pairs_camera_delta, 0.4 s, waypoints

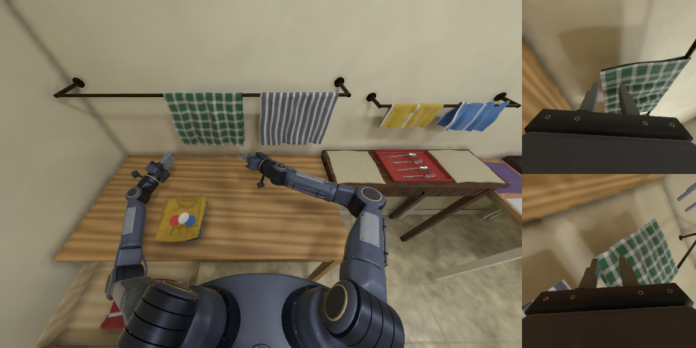R -70 -89 832, -64 -42 64, -74 10 -67, 34. L -433 -84 839, 38 -80 47, 11 -46 -88, 34. Base. Head 0 49. Camera 1598, 0 -66 -75

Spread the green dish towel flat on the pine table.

R: position x=-5 y=-42 z=+32 rotation rx=+24.3 ry=+6.7 rz=-7.6 | L: position x=+29 y=-38 z=+39 rotation rx=+11.2 ry=+4.1 rz=+10.2 | base forward=+0 left=+0 turn_left=+0.0 | head pan=-0.1 tilt=+0.0
